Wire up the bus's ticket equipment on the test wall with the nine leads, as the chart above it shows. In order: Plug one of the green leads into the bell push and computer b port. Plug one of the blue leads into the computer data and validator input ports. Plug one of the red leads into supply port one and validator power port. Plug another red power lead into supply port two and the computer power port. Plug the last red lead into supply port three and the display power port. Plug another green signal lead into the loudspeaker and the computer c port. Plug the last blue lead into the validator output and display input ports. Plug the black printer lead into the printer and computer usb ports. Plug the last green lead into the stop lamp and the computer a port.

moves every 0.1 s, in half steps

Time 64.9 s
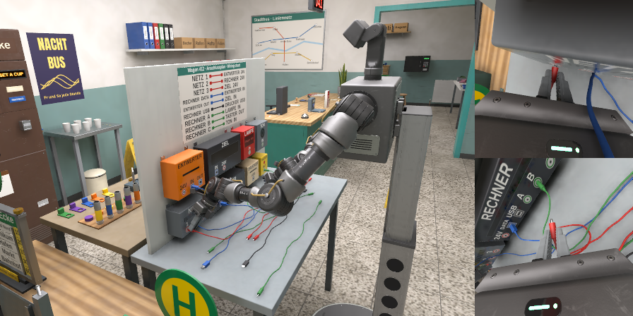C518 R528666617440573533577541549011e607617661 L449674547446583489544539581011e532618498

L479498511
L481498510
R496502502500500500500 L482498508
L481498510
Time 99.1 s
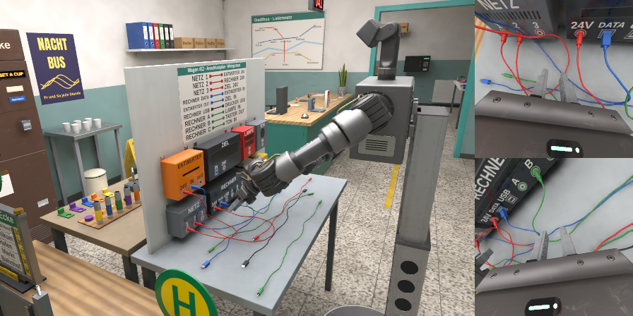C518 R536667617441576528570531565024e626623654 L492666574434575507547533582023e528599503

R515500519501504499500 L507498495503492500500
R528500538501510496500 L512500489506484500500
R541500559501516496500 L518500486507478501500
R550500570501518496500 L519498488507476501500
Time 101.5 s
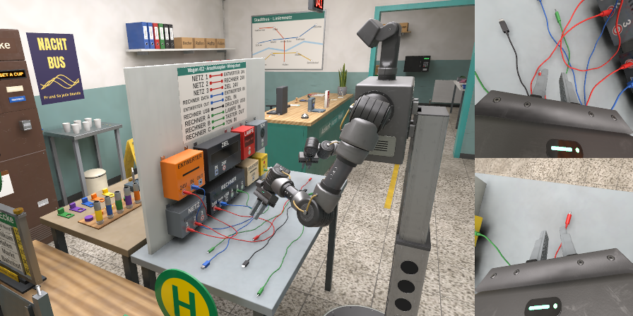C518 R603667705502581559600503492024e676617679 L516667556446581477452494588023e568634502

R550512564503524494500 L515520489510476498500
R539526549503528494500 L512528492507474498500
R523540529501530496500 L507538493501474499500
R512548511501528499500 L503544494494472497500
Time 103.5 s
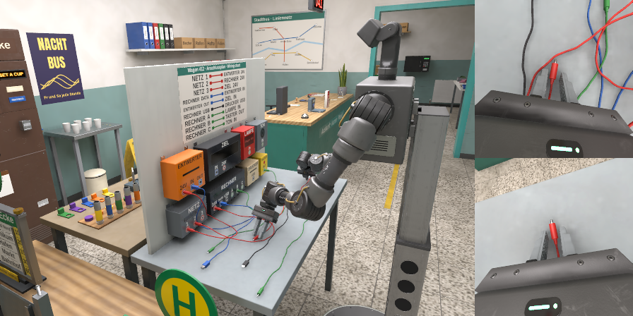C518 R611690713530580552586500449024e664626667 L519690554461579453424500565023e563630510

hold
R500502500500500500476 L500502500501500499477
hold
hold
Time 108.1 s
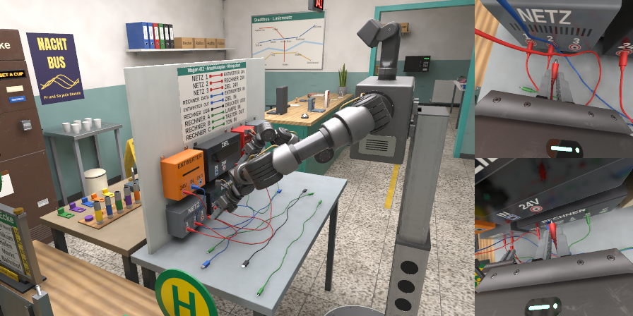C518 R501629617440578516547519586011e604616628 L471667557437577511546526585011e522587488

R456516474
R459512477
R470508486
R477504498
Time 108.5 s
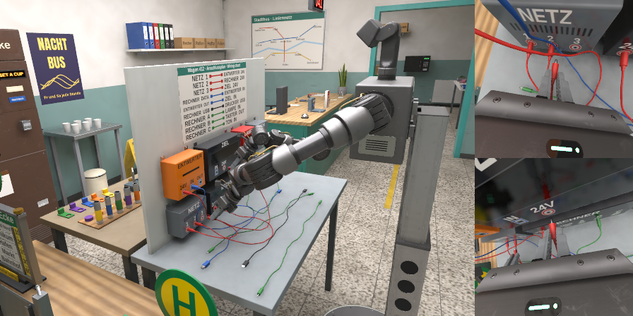C518 R493631613440578516547519586011e598611624 L471668556437577511546526585011e522587488

R482504502
R486502504
hold
R499500501
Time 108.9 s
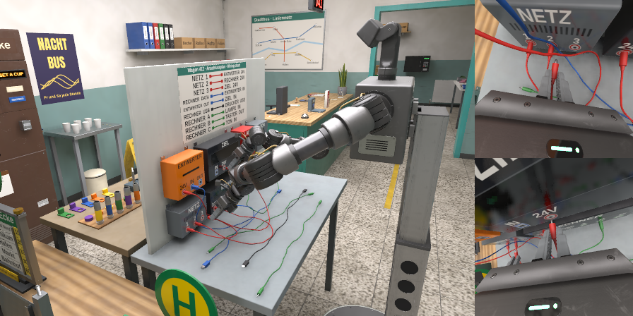C518 R490632614440578516547519586011e596609623 L471667557437577511546526585011e522587488

hold
hold
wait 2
R493498505
R486498509
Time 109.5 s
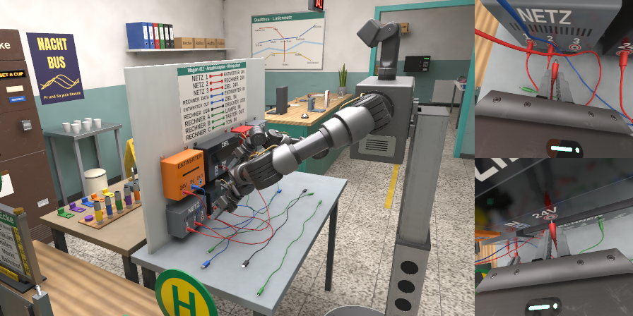C518 R490632614440578516547519586011e596608623 L471667557437577511546526585011e522587488

R481498510
R481498512
R481498512
R482500511
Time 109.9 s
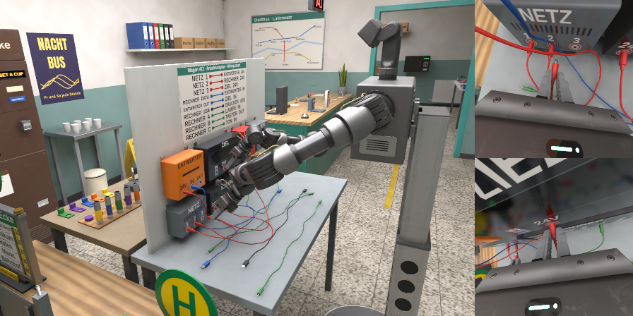C518 R487632615441579515547518586011e594606622 L472667556437577511546526585011e522587488

R484500509
R481500512
hold
hold
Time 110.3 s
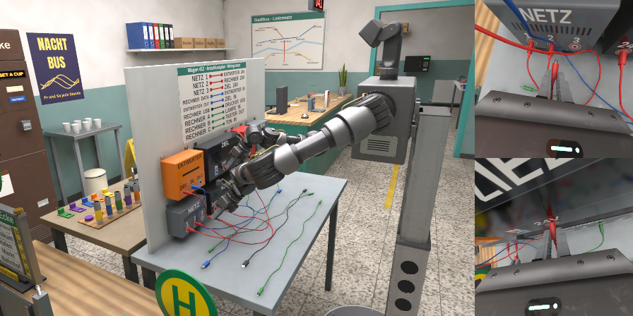C518 R487632615441580515547518586011e593605621 L472667556437577511546526585011e522587488

hold
R490498508
R499498501
R501498501
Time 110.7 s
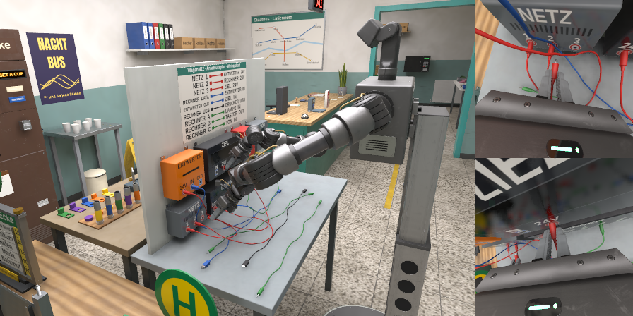C518 R487632615441579516547519586011e594606622 L471668557437577511546526585011e522587488

hold
hold
R501500501501500501513
hold
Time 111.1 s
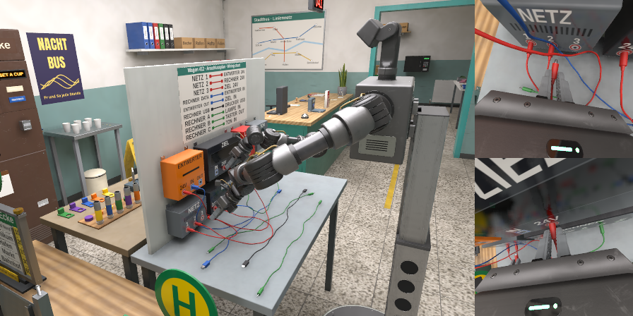C518 R487632615440578516547518586012e594607622 L471667556437577511546526585011e522587488

hold
R500498500
R504496498 L500500503
R518486492 L498508511
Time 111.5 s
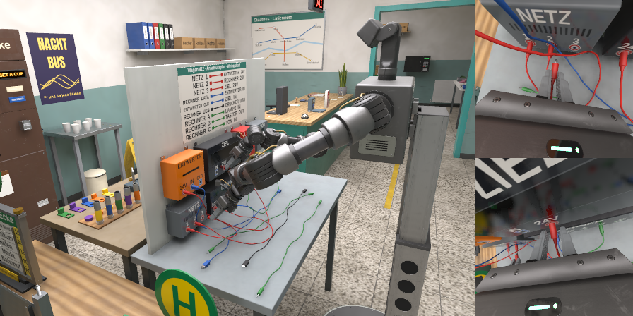C518 R488631615440578516547518586024e594607622 L471668557437577511546526585011e522587488

R538480488501502501500 L496516523
R559478485 L496522531
R573484485500502500500 L498522536
R573488488500510500500 L496520534
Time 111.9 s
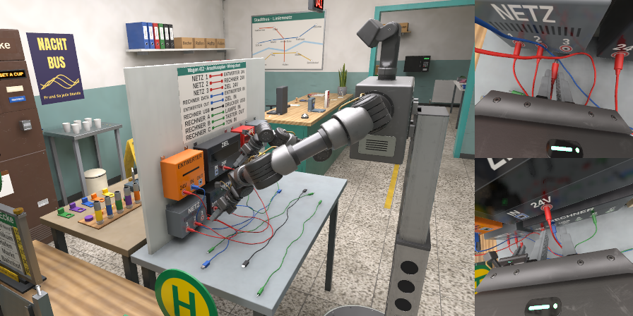C518 R498627612439578517548518586024e600613626 L470672563437577511546526585011e523590495

R565492488500522500500 L492516527
R545498489500528500500 L490512518
R528500493499532499500 L491508513
R518502498500530497500 L488504511
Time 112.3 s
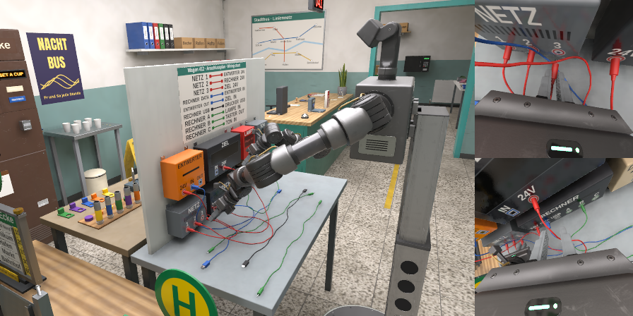C518 R509626610444578529565519574024e601612633 L468675567437577511546526585011e523592500

R513500498500524500500 L488502508
R508500500 L492500506
R504498501500504500500
L501498501
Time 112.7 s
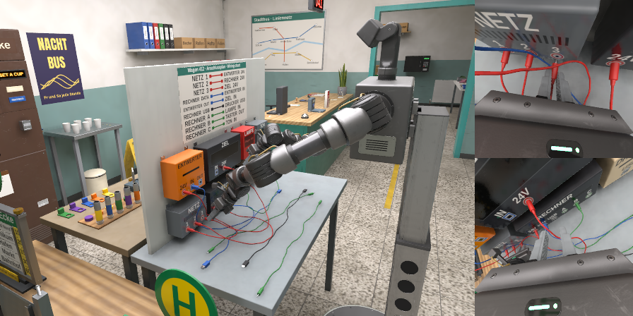C518 R511626610447577534571519568024e598609635 L467675568437577511546526585011e523592502

hold
hold
L497500500
L490500505
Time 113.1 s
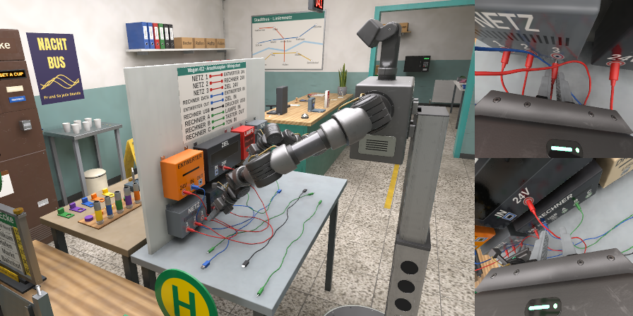C518 R511626610447577534571519568024e598609635 L466675569437577511546526585011e523592503

L484498509
R500500500 L481498510
L479498511
L479498511
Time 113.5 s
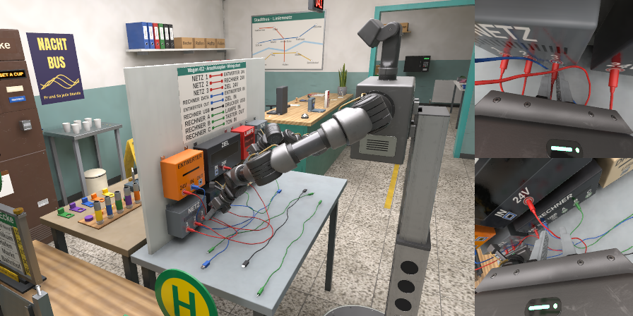C518 R511626609447577534571519568024e598609634 L464675570438578510547526584011e523592506

L479498511
L479500511
L481498510
hold
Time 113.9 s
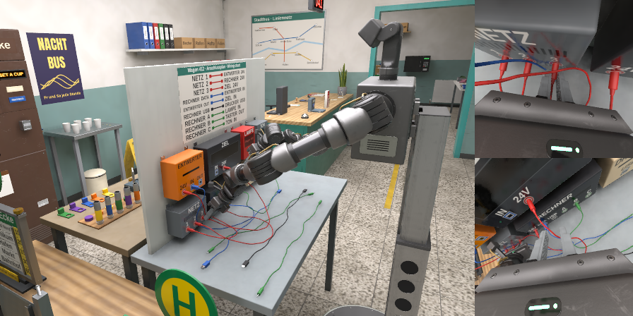C518 R511626609446577534571519568024e598609634 L463675570438578510547526584011e524592508

L479498511
hold
hold
L490498505
L499496499
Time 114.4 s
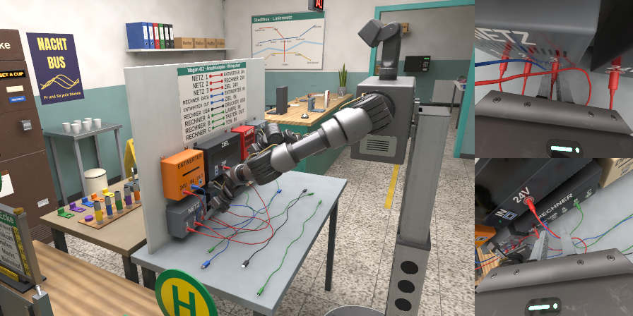C518 R511626610447577534571519568024e598609634 L463675570438578510547526584011e524592507

L501496499
hold
hold
hold
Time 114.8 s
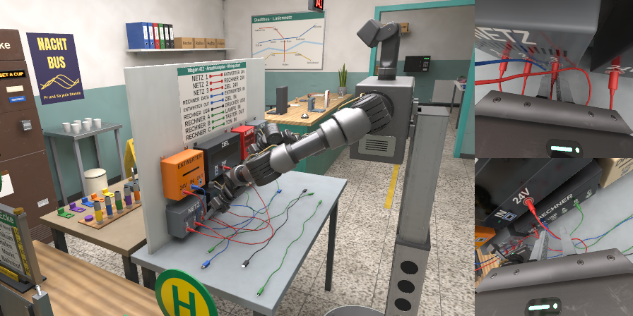C518 R511626610447577534571519568024e598609635 L463675570437577511547526585011e523592506

L501500501500500500500
hold
hold
hold
L500500500
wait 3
L500500500500500500512
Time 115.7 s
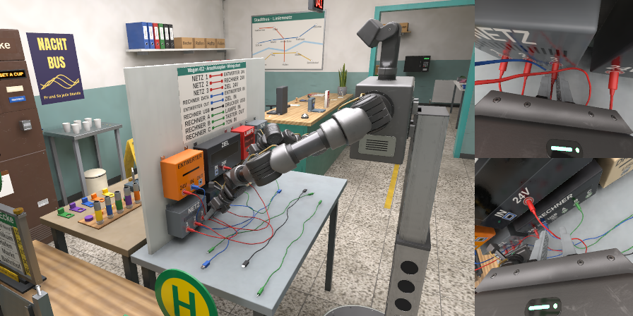C518 R511626610447577534571519568024e598609634 L463675570437577511547526585011e524592506

hold
hold
hold
hold
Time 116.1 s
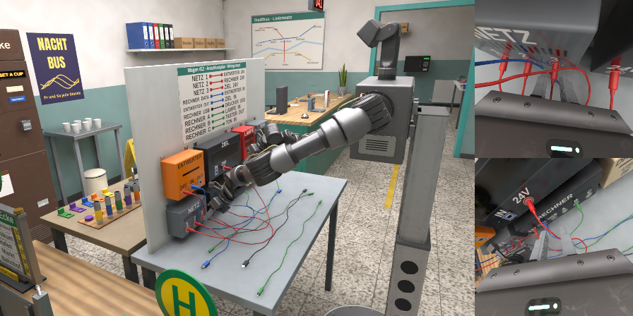C518 R511626610447577534571519568024e598609634 L463675570437577511547526585023e524592506

L511486497
L527468494500500503500
L546462482
L562472470
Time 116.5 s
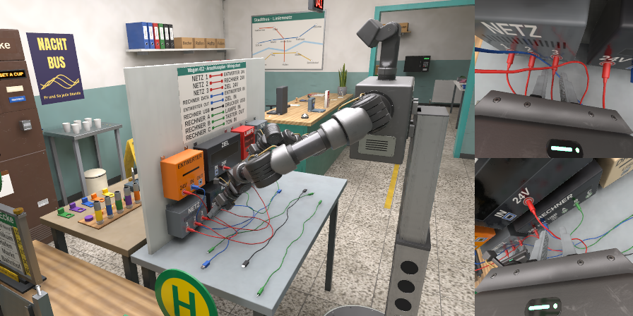C518 R510626610447577534571519568024e598609634 L470669568436576511546526585023e523591500

L573482458e505502440
L582492450e511506437
L588494447e516510437
L590496444e521514438
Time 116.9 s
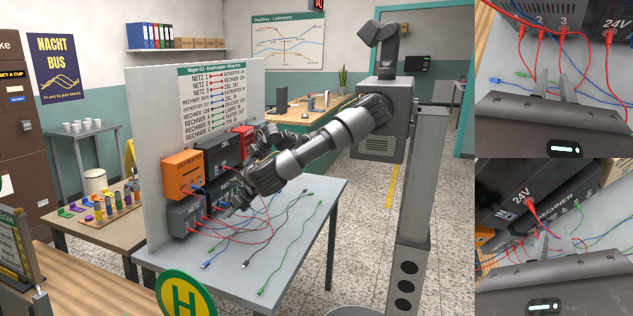C518 R510626610447577534571519568024e598609634 L488667557436576511546526585023e525592486

L588496444e521516444
L588496444e525522448
L577496453e527522457
L560498463e527522467
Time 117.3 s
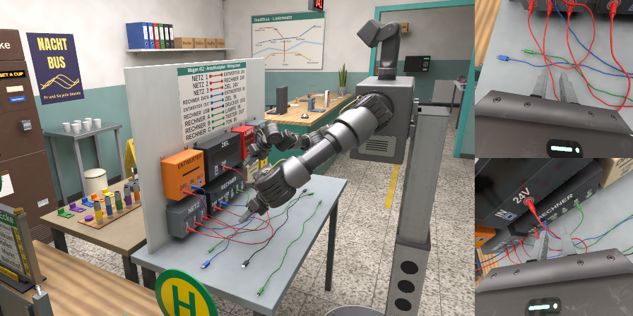C518 R511626610447577534571519568024e598609634 L504666546436576511546526585023e530596475

L537500477
L516502491
hold
hold
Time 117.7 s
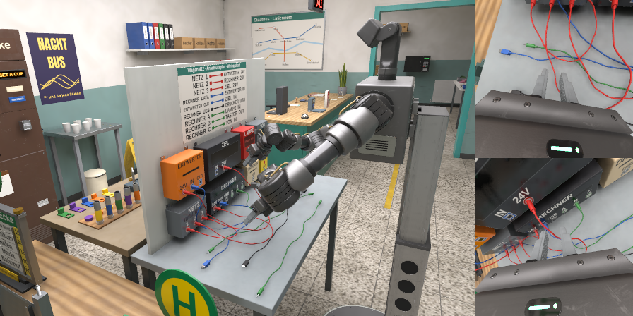C518 R511626610447577534571519568024e598609634 L508666544436576511546526585023e532598472

hold
hold
B500500498
B497500489
B492500472
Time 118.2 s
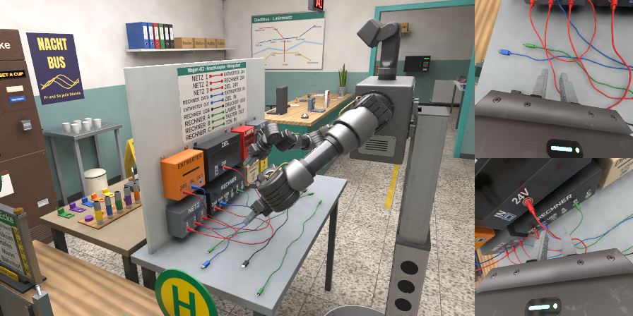C518 R511626611447577535572519567024e600609635 L508666545437576512547526584023e532598473

R503500503 B487501454
R507498504 L504496504 B483501441
R509498505 L506496505 B482501437
B482501438
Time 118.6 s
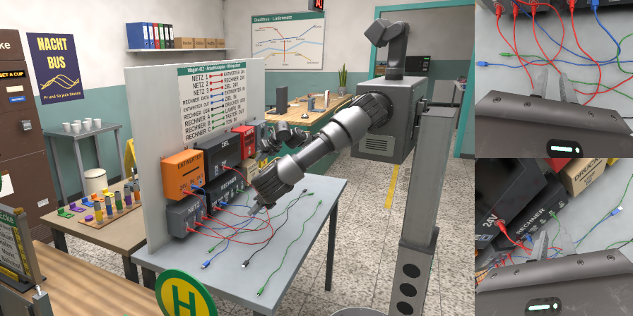C518 R529626630453577543581519555024e619609639 L515666565439576522560526576023e527599490

B484501444
B488501457
B493500474
R496500499 L499502499
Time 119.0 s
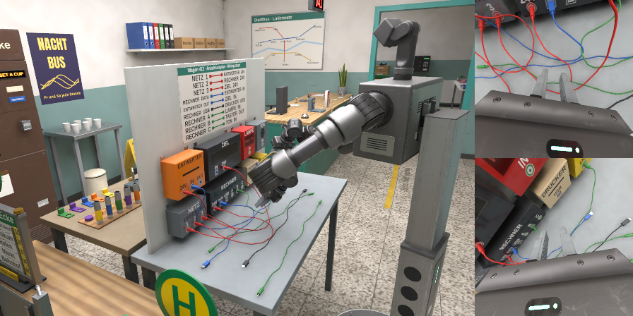C518 R546626643459577548588519544024e637609640 L523666581442576529569527567023e525599505

L497502497
hold
R499500499
hold
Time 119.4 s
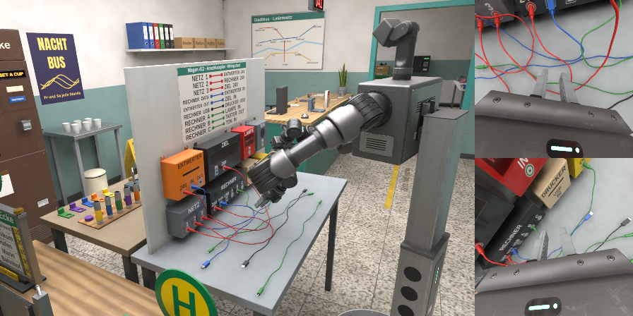C518 R545626642460578549588519544024e636609640 L522666580443577529570526567023e525598505

hold
hold
hold
hold
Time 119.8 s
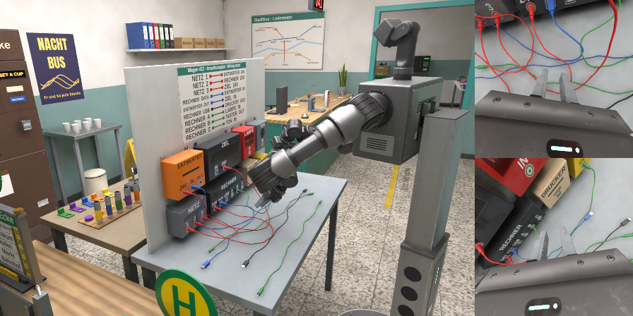C518 R545626642459577548588519544024e636609640 L523666581443576529569526567023e525598505

R512508505499506499500 L509500487503492503500
R525516509497514497500 L517498472507484504500
R533524514496520499500 L515498460510478504500
R538526515496522499500 L503496455512474505500
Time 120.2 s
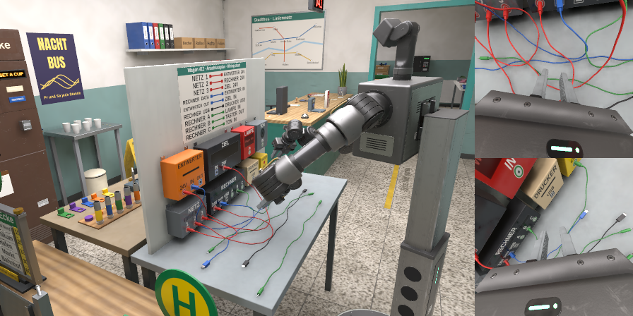C518 R549629644464579550592519536024e638609641 L525666575439574527562524575023e530605500

R538528515496522496500 L489498452512474505500
R538528515494524495500 L476500452512474505500
R536530516496524496500 L468500452511474502500
R538530515496524496500 L466500454511472499500
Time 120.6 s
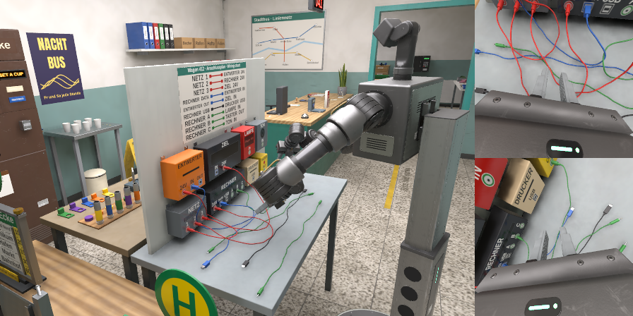C518 R557636647475581553597517519024e640610644 L520665565432570521545519587023e529602493

R539528513496522496500 L465500455510472498500
R539526513494522497500 L462500455508472497500
R539526513494524497500 L461500460508474494500
R538528515494524497500 L460500461510474492500
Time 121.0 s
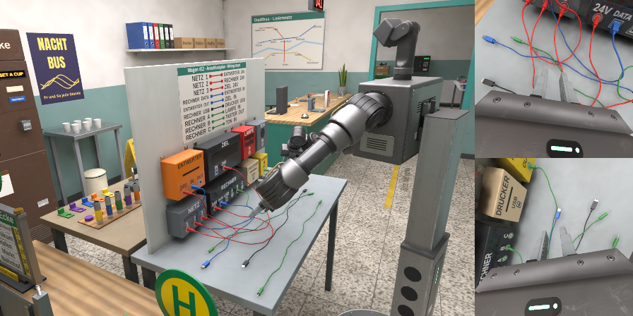C518 R565641650486584553599516501024e643611645 L512666556431571511527511596023e532603484

R538530515494520500500 L458500463510474492500
R536530514495518503500 L458500460508474494500
R536528514493518505500 L460500461508474494500
R536528514493518505500 L460498461508472494500
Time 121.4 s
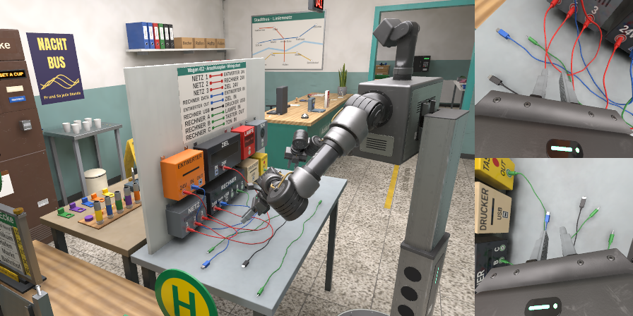C518 R573648653492586550598517486024e649614647 L503666548434575503508504600023e541609475

R536528514493516505500 L460498461508472494500e548544497
R535526512495518503500 L460498461508472494500
R536528514495518503500 L457498461508472494500
R535528512495518503500 L460502461508472494500
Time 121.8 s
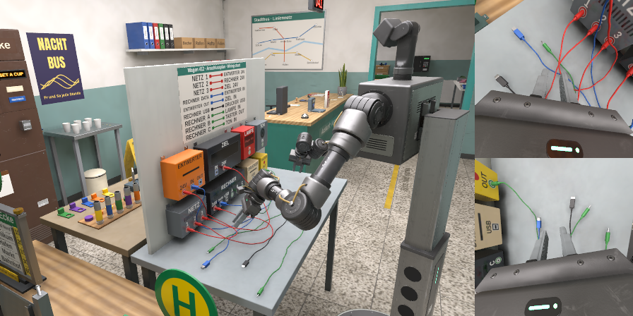C518 R581654655496588547594519473024e655617648 L494666540438579494488498599023e551618476

R536528514493520505500 L458500463507472495500
R537528512492520503500 L458500465507474493500
R536530514493520502500 L456498474505474491500
R536530514494520500500 L458500481504472490500
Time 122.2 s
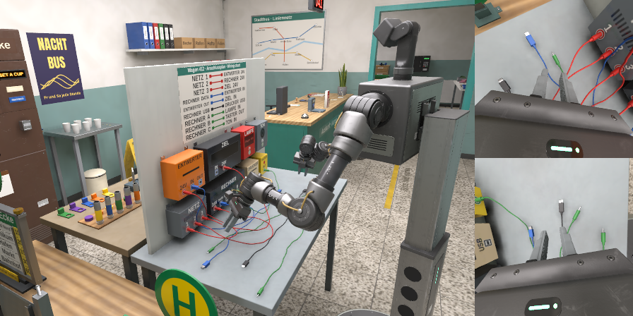C518 R588660658500590543589519459024e661621648 L485667532445583487469494595023e556624483

R535528512494520500500 L457500491502472489500
R535530512492522500500 L456502498502474489500
R530532511493522499500 L456502504501474487500
R527534508494522497500 L459504504501474487500
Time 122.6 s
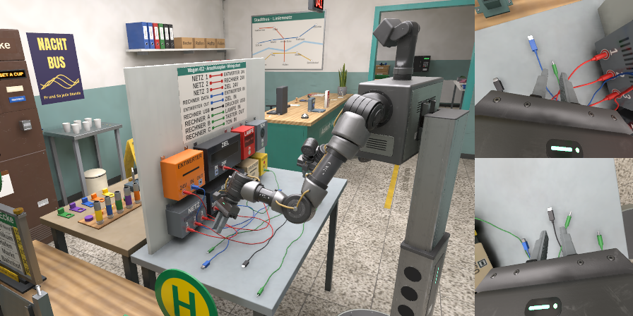C518 R595665660506592538582517446024e665623647 L477667531455587479452496588023e552625497

R520536505494524495500 L466514505501474490500
R516540501495528493500 L476526503501474493500
R511542499495528490500 L487538499501472496500
R507540498495528488500 L496546499500472497500e474480509
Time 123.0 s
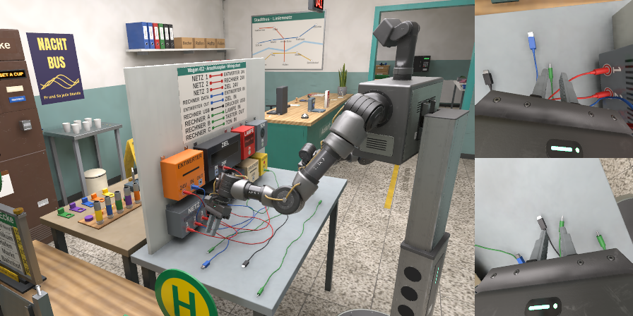C518 R599675661518593531570510429024e663625642 L470673532468590471433500575023e544620502

R507532498498528482500 L499542499500476500500
R508524497497526476500 L500532497500482500500
R505512497499516483500 L501518499500490500500
R501502499500506494500 L503506500
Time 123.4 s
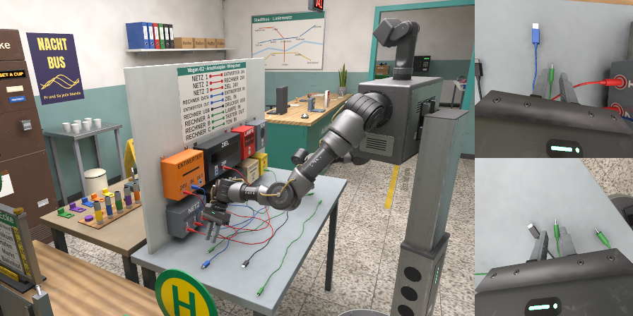C518 R600680661536590525557500418024e654623638 L470680531472590467424501565023e541618504

hold
hold
hold
hold
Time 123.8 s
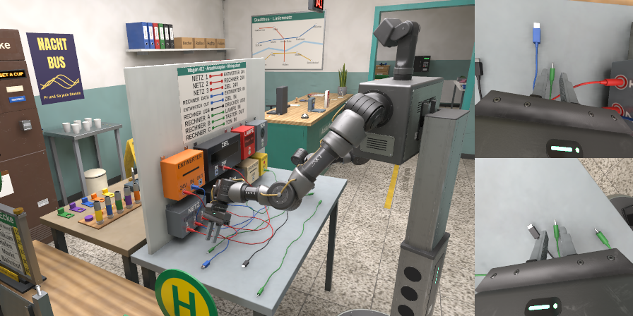C518 R601680661536590525556500417024e654623638 L470680532472590467424500565023e542618504

R500516500500506500500 L500514503501490501495
R501530499500514500500 L502526504501480501500
R501532496500516500500 L503532503500482500500
R500528497500512500500 L501528501500488500500
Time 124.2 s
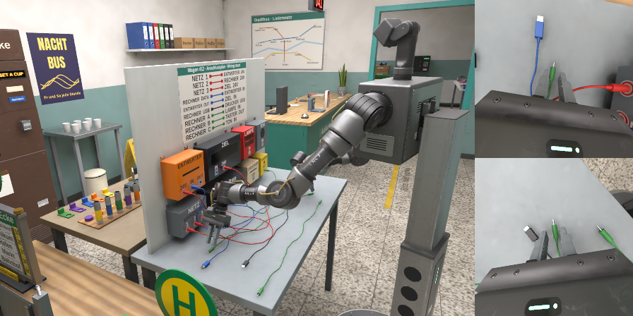C518 R601685660538590522550500413024e651623634 L471684532475590464418500557018e541617506

R500524500 L501528501
R500522500500502500500 L501526501
R500520500 L500514500
R501518499 L500504500
